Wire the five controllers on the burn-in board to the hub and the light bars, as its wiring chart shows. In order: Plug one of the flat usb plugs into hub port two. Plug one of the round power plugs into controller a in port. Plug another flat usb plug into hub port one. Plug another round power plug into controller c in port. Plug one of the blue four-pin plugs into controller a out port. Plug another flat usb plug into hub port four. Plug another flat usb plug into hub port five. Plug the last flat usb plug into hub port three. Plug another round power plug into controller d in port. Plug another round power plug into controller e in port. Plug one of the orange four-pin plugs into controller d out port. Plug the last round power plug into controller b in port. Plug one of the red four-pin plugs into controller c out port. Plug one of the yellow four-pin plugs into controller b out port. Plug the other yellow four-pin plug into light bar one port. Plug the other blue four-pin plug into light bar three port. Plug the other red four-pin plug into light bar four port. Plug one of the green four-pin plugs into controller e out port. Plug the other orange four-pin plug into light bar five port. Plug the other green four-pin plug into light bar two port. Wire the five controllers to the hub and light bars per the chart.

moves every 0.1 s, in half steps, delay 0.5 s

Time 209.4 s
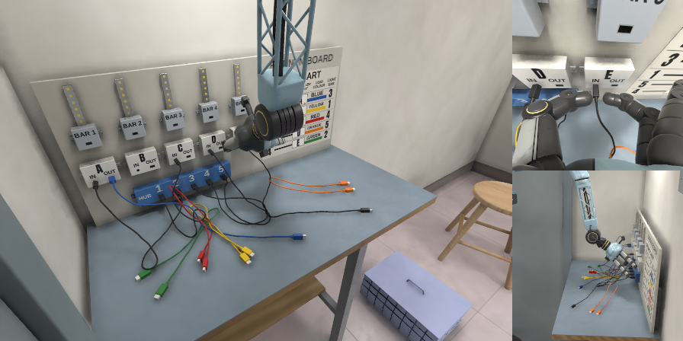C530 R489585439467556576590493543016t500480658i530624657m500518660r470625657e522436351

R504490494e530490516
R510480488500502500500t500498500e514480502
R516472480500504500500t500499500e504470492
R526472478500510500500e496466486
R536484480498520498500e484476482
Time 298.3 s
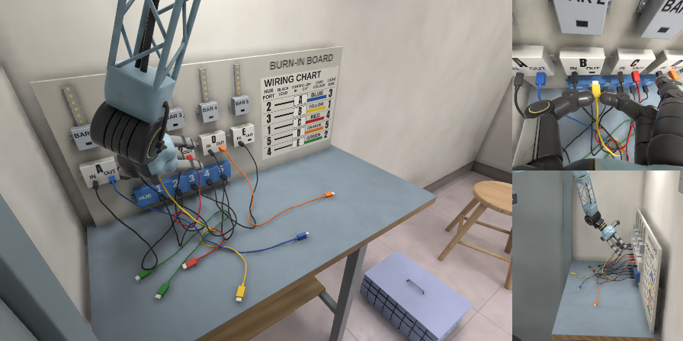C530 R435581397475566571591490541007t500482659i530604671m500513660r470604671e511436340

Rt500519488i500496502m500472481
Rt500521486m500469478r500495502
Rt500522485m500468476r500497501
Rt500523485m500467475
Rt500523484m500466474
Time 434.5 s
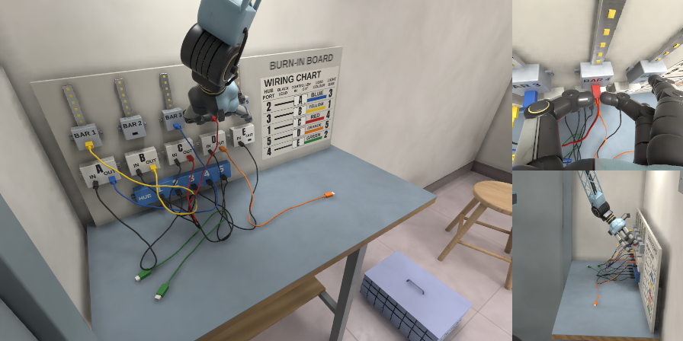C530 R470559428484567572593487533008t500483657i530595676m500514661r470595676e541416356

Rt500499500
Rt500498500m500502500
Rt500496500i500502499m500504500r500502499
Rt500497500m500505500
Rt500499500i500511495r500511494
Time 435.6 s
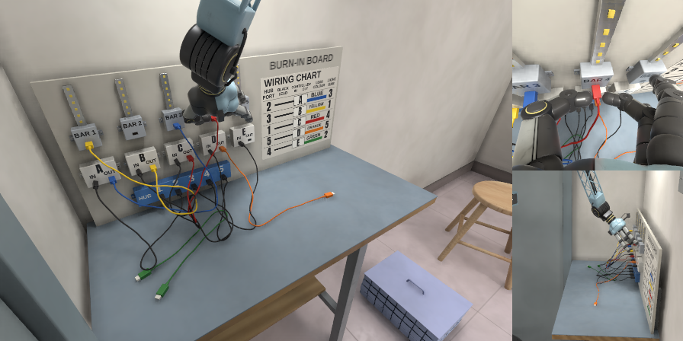C530 R470559428484567573594487533016t500479657i530598674m500518661r470598675e541416356

R538468444500480500500r500504497
R546478428500468500500i500501499
R554488418502460500500
R556496416502454500500
R554502412500450502500i500501499
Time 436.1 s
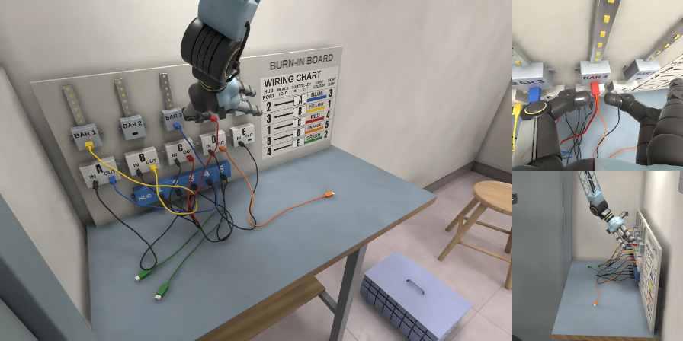C530 R472556425483567573593487534020t500477658i530622659m500520660r470621660e542412355

R552504410500448502500
R542510410500446502500
R522522410500442502500
R492536414498440502500
R462550420498438502500
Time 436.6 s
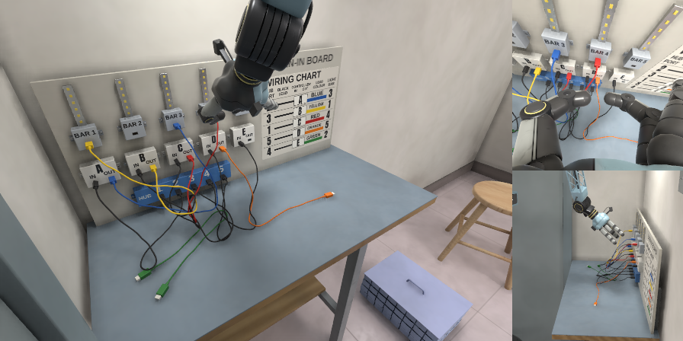C530 R484550406463566566579485559020t500477658i530624658m500521660r470624658e558400356

R440560424500438502500
R428566426500438502500
R426564430498440502500
R432558436498446502500
R438552444498452502500
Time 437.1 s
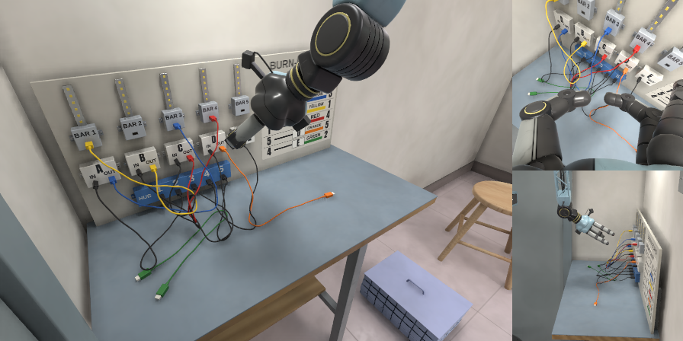C530 R490554381436565541542485590020t500477658i530625657m500521660r470624658e579403365

R450542456500460502500
R466532470500470502500
R474524476498478500500
R476524478498480500500
R474524480500480500500
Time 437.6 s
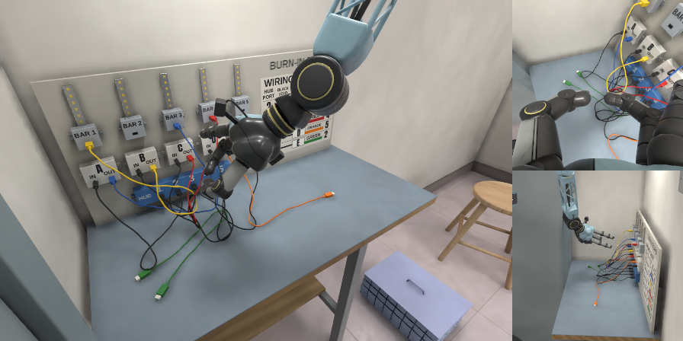C530 R473570361424565502490485598020t500477658i530625657m500521660r470624658e583427376

R474524480500482502500
R478524484500482502500
R482528488500482500500
R486528492500482500500e536618490
R484528490500482500500e518596488
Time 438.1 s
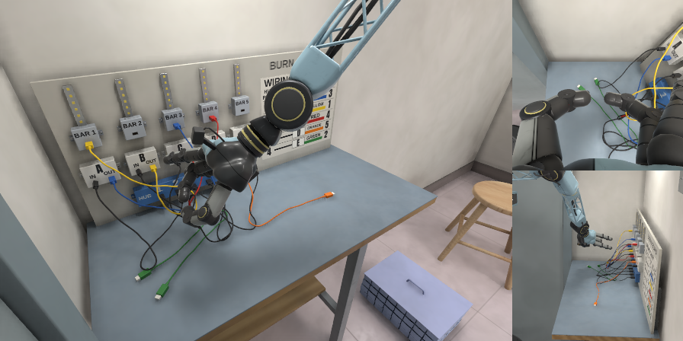C530 R463579351426565481463485592020t500477658i530625657m500521660r470624658e592450382

R484530490500482500500e502576488
R484530490498482500500e490564488
R484540492500478502500e478564486
R484562498500468500500e462574480
R484578504500462500500e444582474
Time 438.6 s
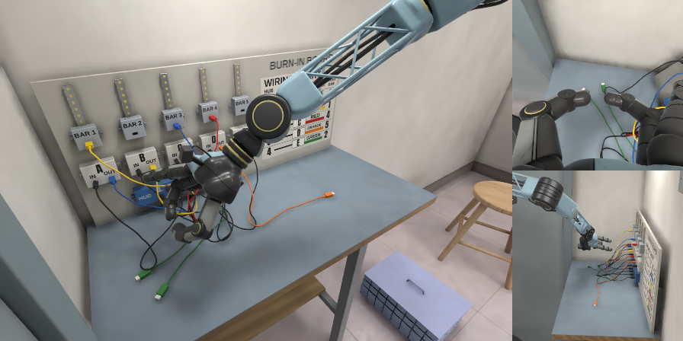C530 R457586347430564468448485584020t500477658i530625657m500521660r470624658e603481383

R488576506500464500500e440570474
R494566506500468500500e436542480
R496542504500480500500e448514490
R498522502500490500500e468496498
R500508502
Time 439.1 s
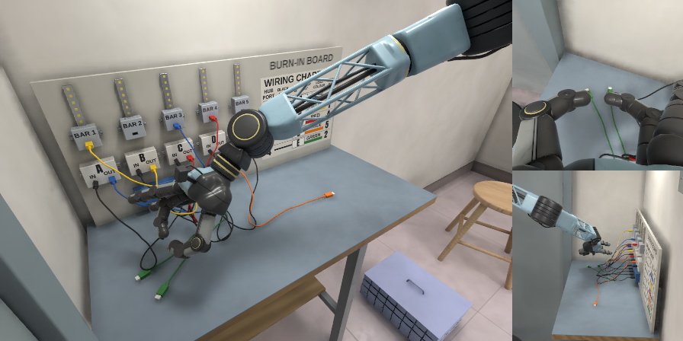C530 R453597345439564453431485571020t500477658i530625657m500521660r470624658e599501379

hold
hold
hold
R496508494500498500500
R492518486500494500500
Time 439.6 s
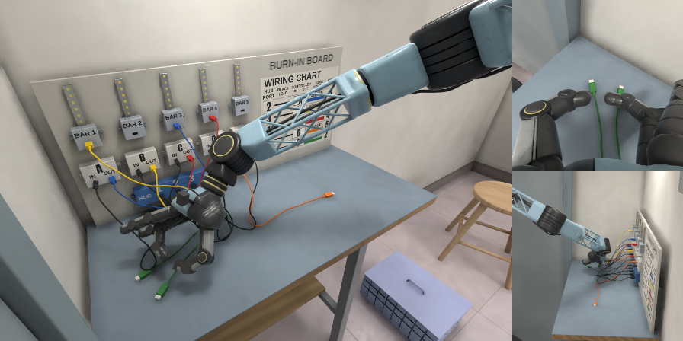C530 R452611345451563439416485552020t500477658i530625657m500521660r470624658e585511374

R486528478500492500500e460506492
R482532478500490500500e450502490
R486530482500492500500e456502490
R492524488e468502494
R498518494e482496498
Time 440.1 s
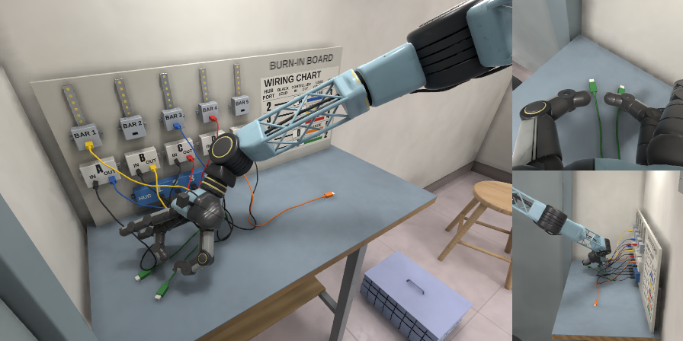C530 R451613345452563439415485551020t500477658i530625657m500521660r470624658e584511374

R498514496
R498510498
R500506500
hold
hold
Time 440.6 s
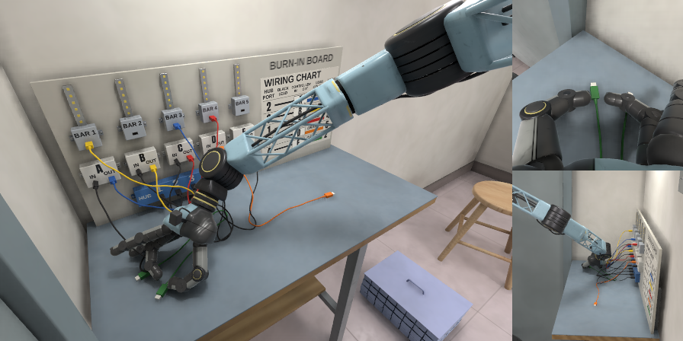C530 R448620340456563435412485545020t500477658i530625657m500521660r470624658e574513371

hold
hold
hold
Rt500500501
Rt500501501m500498500
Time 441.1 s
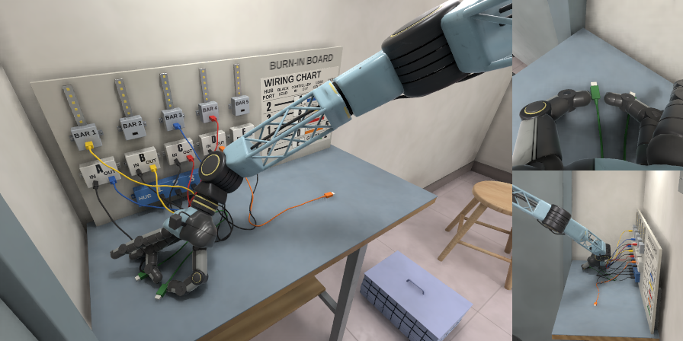C530 R448622340456563436412486546020t500477657i530625657m500521660r470624658e573513371

Rt500505501m500495500
Rt500505500m500495500
R500504502m500495500
Rt500504500m500495500
R500502502m500495500
Rt500504500m500499500
Rt500503498i500498502m500494497r500499500
Ri500496504m500493497r500499501
R500498502i500495504m500493497r500498501
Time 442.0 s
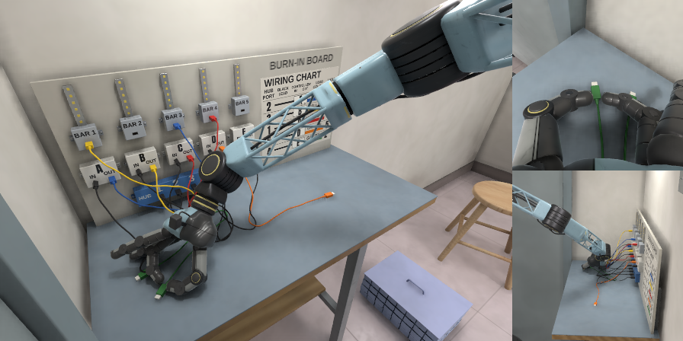C530 R448622340456563436412486546013t500480658i530625657m500516660r470624658e573513371

R500494502i500498502
R502486502t500504498
R506478500i500502499m500493497r500496503
R514470494500506500500t500505497i500499500m500492496r500495504
R522468484500514500500t500506497i500497502r500495504
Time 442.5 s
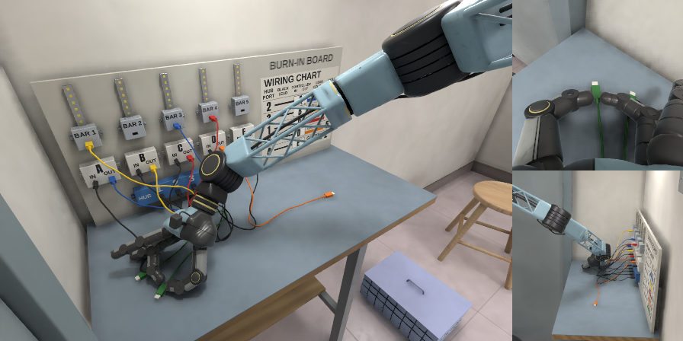C530 R448622340456563436412486546009t500482659i530624657m500514660r470622660e573513371

R536466474500526500500i500494504m500491495r500494505
R550468464498534500500t500507497i500492506m500490495r500494505
R562472466498540500500t500507496i500492506m500489494r500493505e592452524
R566478472500544502500t500508496i500494504m500488494r500496503e586454518
R570484482500548502500t500508495i500495503m500487493r500497502
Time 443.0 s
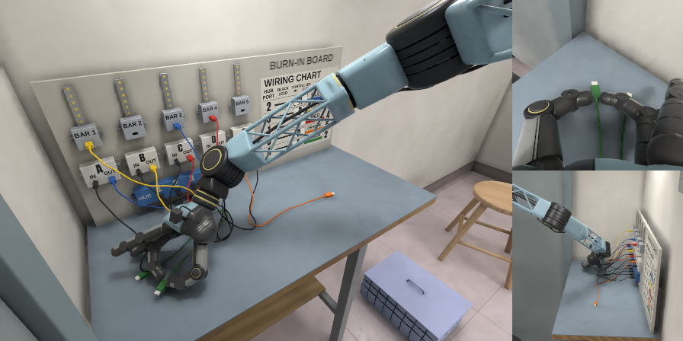C530 R449617340455563437413485547008t500481659i530619662m500513660r470618662e576509373

R572492492498550502500t500509495r500497501
R574500502498552500500i500498501m500486492r500499501
R576504506498552500500t500510494r500499501e526462506
R576504508500554502500i500501500m500485491e530482502
R578502510500556502500t500511494i500502499m500484491r500502499e542506496
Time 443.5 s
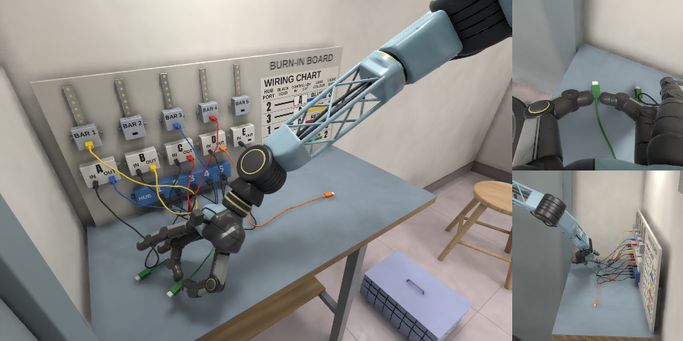C530 R462610332437563454433485572008t500482659i530610668m500513661r470610668e596496380

R582502516500558500500m500483490r500503498e552522492
R582502526502556498500t500512493r500504497e562532488
R580500536502552498500m500482489r500504497e570536484
R578496546500548500500m500481488r500502498e574532480
R578494554500548500500t500513492m500480488r500499500
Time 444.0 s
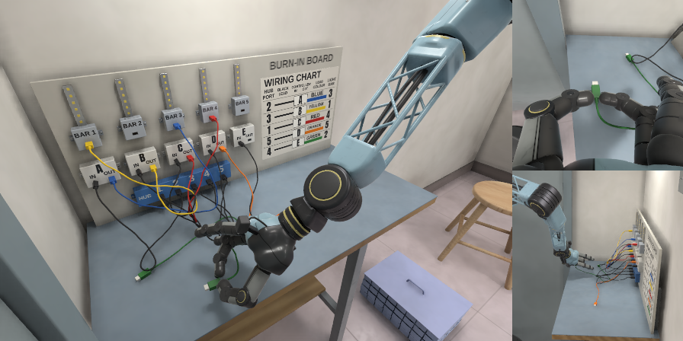C530 R480609333423562484470486594007t500482659i530606670m500513661r470608670e607485382

R578492556502546500500
R576494558502546500500i500499501m500479487r500495503
R576494558502546500500t500514491i500498501m500478486
R576494560502546500500
R574492560502546500500t500515490i500498501m500477485r500497502
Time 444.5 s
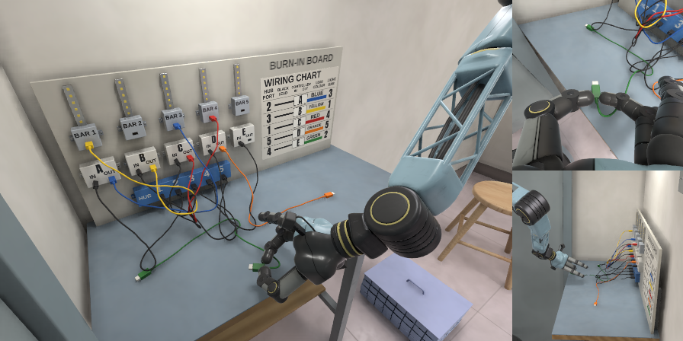C530 R502609341426563523519486597007t500482659i530608669m500513661r470613667e625492379

R574492560500546500500
R574492560500546500500t500516490i500498501m500476484r500497502e552526468
R570492562502546500500e548530468
R558488562502540500500t500517489i500498501m500475483r500498501
R538480562500534500500
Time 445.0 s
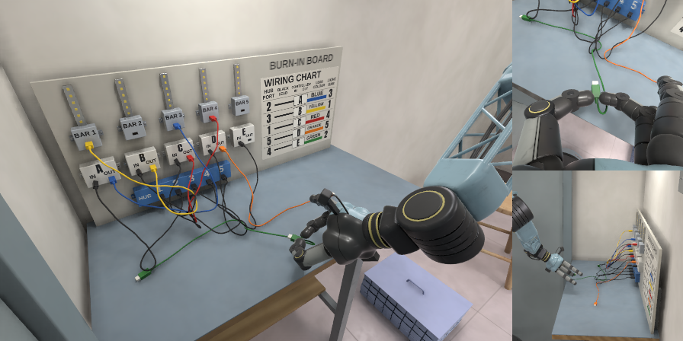C530 R523607356442563552557486581007t500482659i530607670m500513661r470608669e643497372

R504468564500524500500t500518488i500498501m500474482r500498501
R470456564498514500500m500473481r500498501
R444448564498504500500
R430444564498498502500t500519487i500497502m500472480r500497502e462464528
R424440564498496504500t500517489i500494503m500475483r500494503e460462528
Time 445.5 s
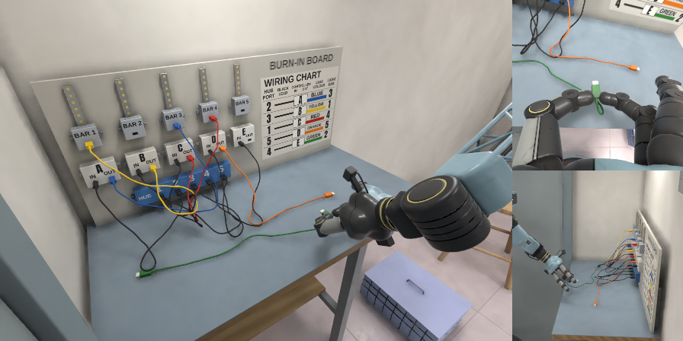C530 R545604374469563572587487548007t500482659i530604671m500512661r470604672e657501365

R426440562496496502500t500514491i500491504m500480487r500493503e458458528
R428448562496496502500t500513492m500481489
R434458564498496502500m500481488r500496502
R444474564i500499501
R452486566500498502500t500515490m500478485r500499500e466486514
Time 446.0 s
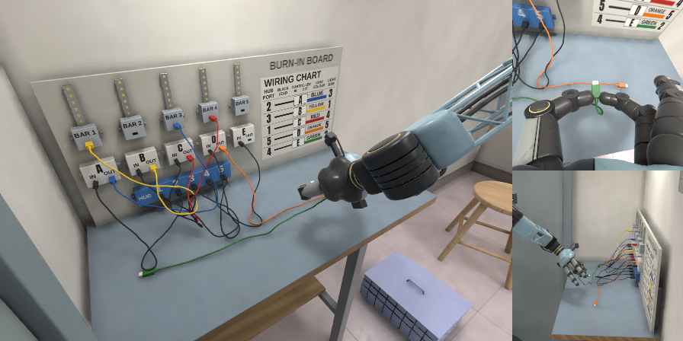C530 R537592391477564573591489539007t500482659i530602672m500512661r470602673e651495369

R458498566t500517488m500475482e470498510
R462502566t500519487m500472480e468498510
R462504566t500521485m500469477r500501500e464500510
R462506564t500523483m500467474e462498510
R466508560e464502508
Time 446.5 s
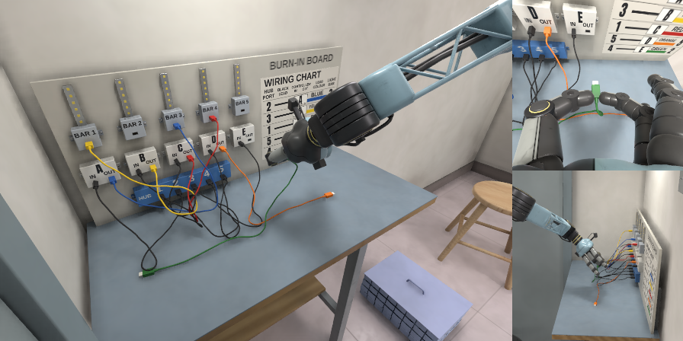C530 R519580408474565571591491541007t500482659i530594676m500512661r470594677e639485376

R468508556e466508506
R474512546
R480512536
R486510526
R490508518
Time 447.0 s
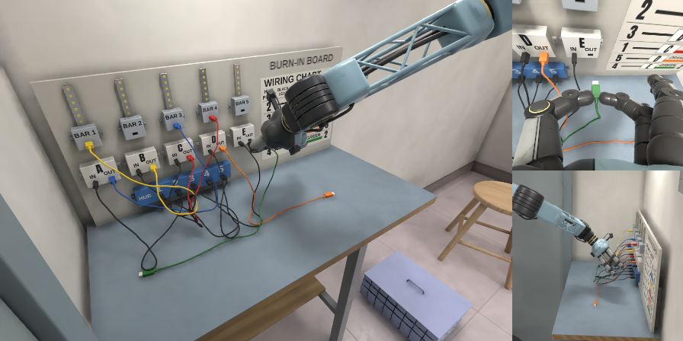C530 R507581426473565571591491542007t500482659i530594677m500512661r470595676e629484379

R494506510t500522484m500468476r500499500
R498502504t500519487i500496501m500473481r500496501
Rt500516489i500494502m500477485r500493503
Rt500513491m500482489
R500500500t500512492i500499500m500483490r500499500
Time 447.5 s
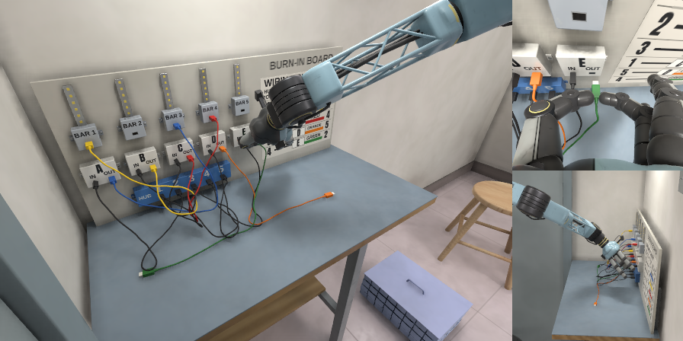C530 R500583438473565571590492542007t500482659i530594677m500512661r470595676e622485380

Ri500503499r500503499
Ri500504499r500505498
hold
Ri500502499r500503499
hold
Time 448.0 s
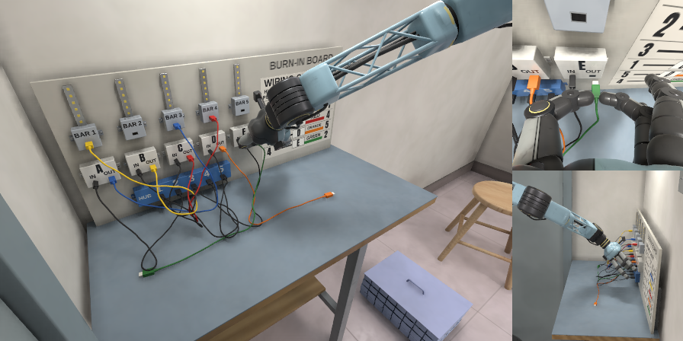C530 R500584439473565571590492542007t500482659i530589678m500512661r470589679e621486380

R498500502498498500500
R492500508494496500500
R488500512494496502500t500513492i500501500m500481489
R490500510496496502500
R496502506
R498500506
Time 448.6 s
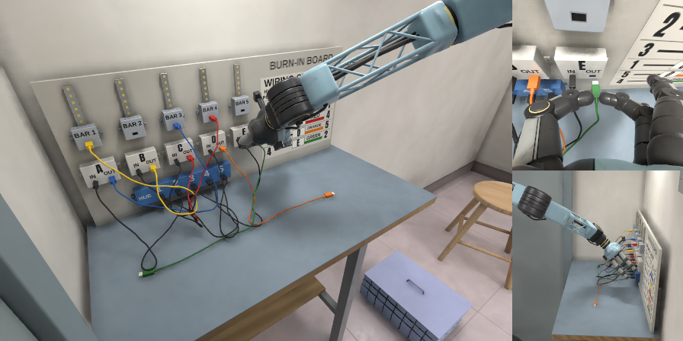C530 R500584439473565571590492542007t500482659i530593677m500512661r470594677e620486380

R496500506
R494500508
R496500508t500515491m500478486
Rt500517489m500475483
Rt500519487m500472480
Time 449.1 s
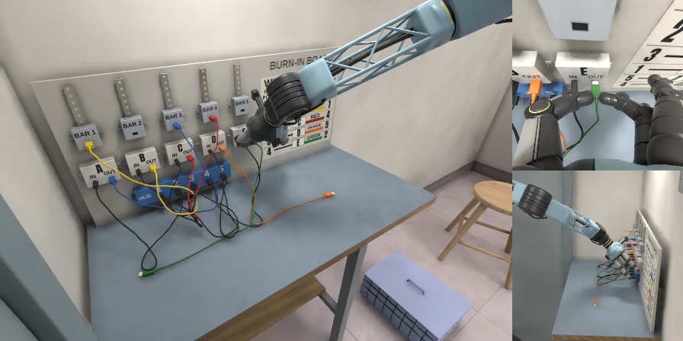C530 R498584441471567568589494545007t500482659i530594677m500512661r470594677e620484381

R498500506t500521486m500469477
Rt500523484m500466474
Rt500524483m500465472
R498500508
R496502512
R494504518
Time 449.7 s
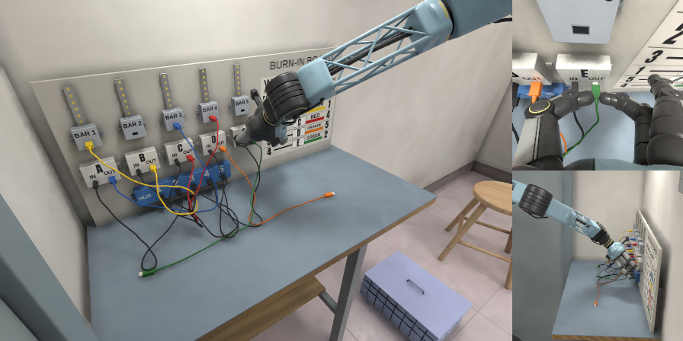C530 R497584442470568568589494545007t500482659i530594677m500512661r470594677e619484381

R492504520500500502500
R492504522498496504500
R492504522496494506500e508508498
R494502518496492508500
R494502518496492510500
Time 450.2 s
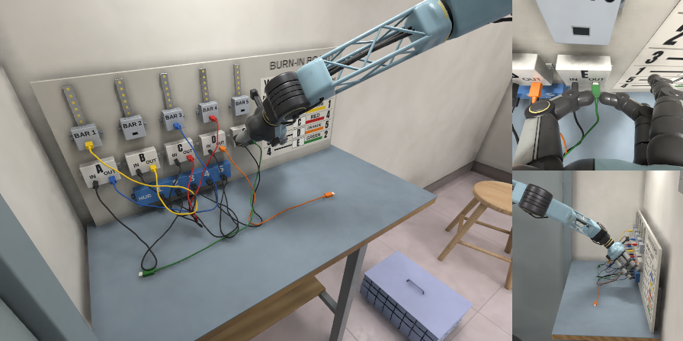C530 R497584442470568567589494545007t500482659i530594677m500513661r470594677e618484381

R494502516498494508500
R492502516
R492502516500500502500
hold
hold
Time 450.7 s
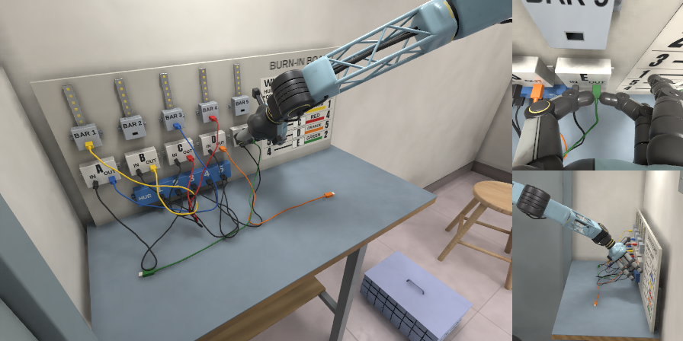C530 R496585444463568563587500550007t500482659i530594677m500513660r470594677e621485380

R496502508
R500500502t500519488m500472482
R500500500t500507496m500489495
Rt500500499m500499500
Rt500499500m500501500
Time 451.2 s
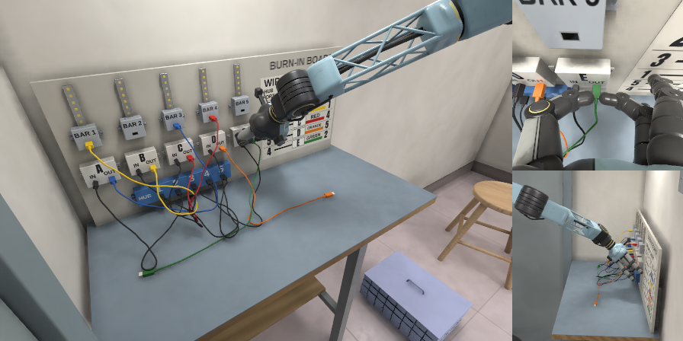C530 R496585444460568562586503551007t500482659i530594677m500513660r470594677e624485380

hold
Rt500498500m500502500
Rt500496500m500504500
Rt500494500m500505500
hold
Rt500500499i500515492r500515492
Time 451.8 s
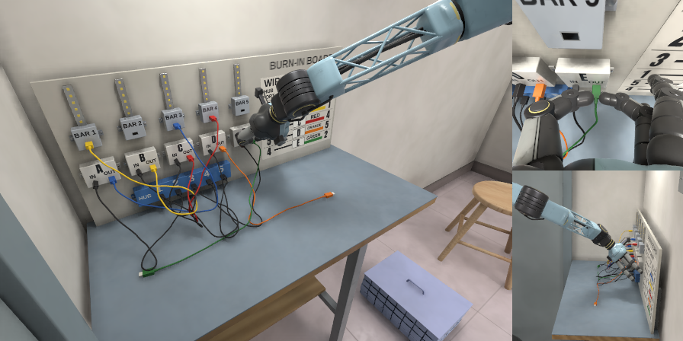C530 R496584444460568562586503551008t500482659i530594677m500513661r470594677e625485380

R500500498i500517491r500520488
R506498490t500500499i500517490m500503499r500521487
R512498480i500516489r500516489
R520496468t500499500i500513490r500511492
R526498460i500510492m500501500r500507494e538506490
R528498450i500505496r500504496e542508488
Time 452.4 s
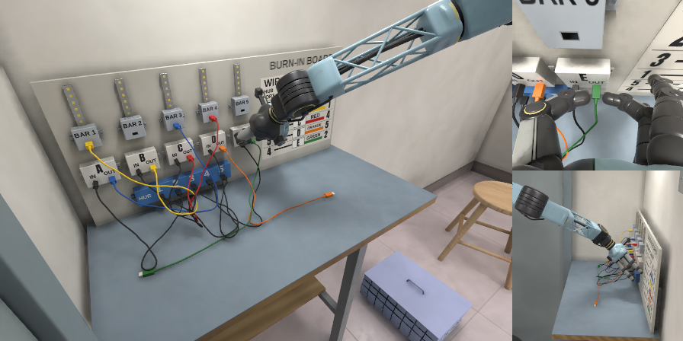C530 R496585444460568562586503551018t500476659i530597675m500518661r470597676e624485380

R532496446i500504496e542506488
R532496444i500502498e542502488
R534496446r500501499e542506486
R532496444
R532496444
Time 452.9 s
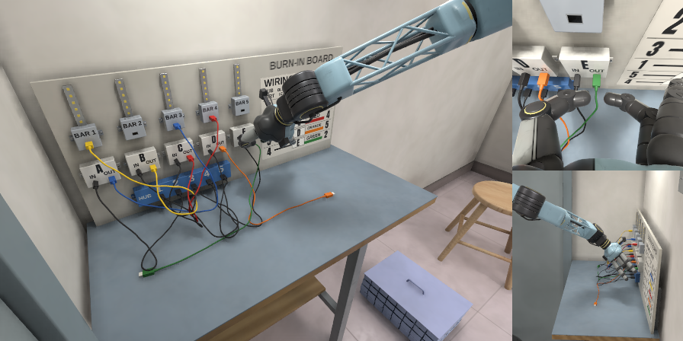C530 R500584437460568562586503551020t500477658i530621660m500520660r470622659e630486379

R532496444
R532498446
R534502452500506500500e530518484
R532504460500514498500e518530486
R530514472502528498500
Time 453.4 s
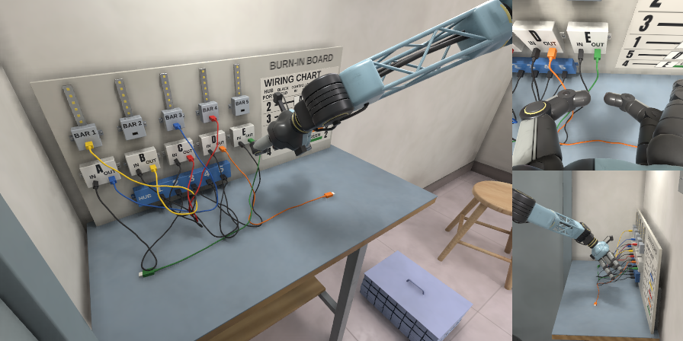C530 R509583422460568562586504551021t500477658i530624657m500520660r470624657e641487375

R528522486502540496500
R526528498502550496500
R526530508504558494500e428554512
R526534510504560494500e408536520
R526534512502562492500e400524522
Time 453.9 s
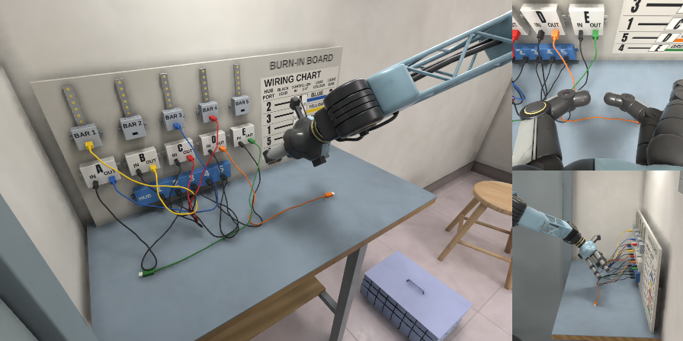C530 R518583409463568564588503547021t500477658i530624657m500520660r470624657e649490371

R526534512502562492500e400524518
R526532512500562492500e402518514
R526532512500562492500e406512512
R526532512500562492500e404498514
R526534514498562492500e402482516
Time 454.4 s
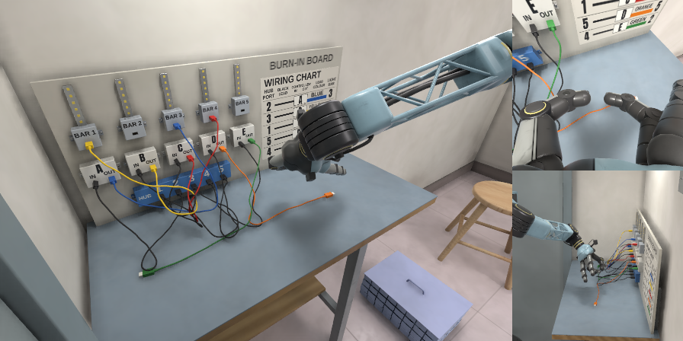C530 R526590409497567574600500505021t500477658i530624657m500520660r470624657e636504372

R526530516496562494500e406472514
R526530516496562494500e412472510
R528530516496560494500e416476506
R526530516494558496500e426482502
R526526516494554498500e436488500
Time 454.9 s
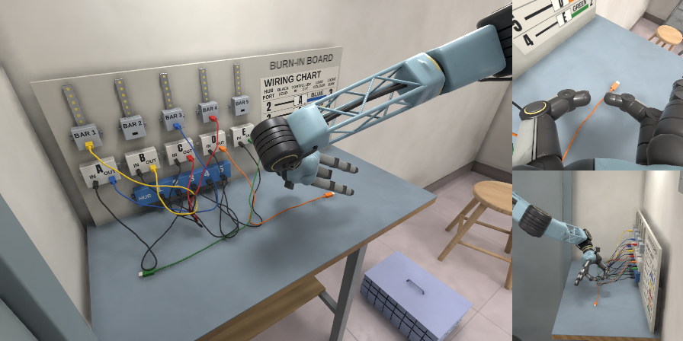C530 R535599412540566564587494451021t500477658i530624657m500520660r470624657e613507376

R520520514496544498500e450494496
R514516510496532500500e464494496
R508508504498518500500e474490500
R504502502e486488502
R500500502500502502500e494494502
